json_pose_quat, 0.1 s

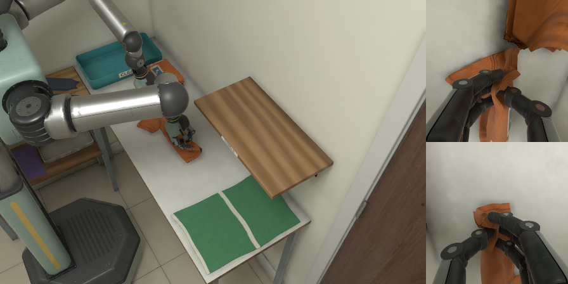R 524 -177 861, 18 -12 -98, -98 -1 -18, 3, tips 0 -12 145, 23 -4 144, 0 9 148, -23 0 146. L 524 109 861, 19 0 -98, 98 2 19, 5, tips 0 10 145, 23 1 146, 0 -12 147, -23 -6 146. Base. Camera 80 -1090 2130, 33 53 -78, 85 -52 1
{"right": {"position": [0.524, -0.177, 0.861], "rotation": [0.022, -0.701, 0.704, -0.109], "gripper": 0.003, "thumb": [0.000, -0.012, 0.145], "index": [0.023, -0.004, 0.144], "middle": [0.000, 0.009, 0.148], "ring": [-0.023, 0.000, 0.146]}, "left": {"position": [0.524, 0.109, 0.861], "rotation": [0.067, 0.698, 0.709, 0.066], "gripper": 0.005, "thumb": [0.000, 0.010, 0.145], "index": [0.023, 0.001, 0.146], "middle": [0.000, -0.012, 0.147], "ring": [-0.023, -0.006, 0.146]}, "base": [0.000, 0.000, 0.000]}

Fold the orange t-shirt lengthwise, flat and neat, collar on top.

{"right": {"position": [0.512, -0.177, 0.854], "rotation": [0.024, -0.702, 0.705, -0.099], "gripper": 0.000, "thumb": [0.000, 0.001, 0.139], "index": [0.023, -0.006, 0.143], "middle": [0.000, -0.002, 0.143], "ring": [-0.023, -0.007, 0.143]}, "left": {"position": [0.511, 0.108, 0.855], "rotation": [0.064, 0.699, 0.710, 0.061], "gripper": 0.000, "thumb": [0.000, -0.003, 0.138], "index": [0.023, 0.005, 0.143], "middle": [0.000, -0.004, 0.144], "ring": [-0.023, -0.001, 0.144]}}
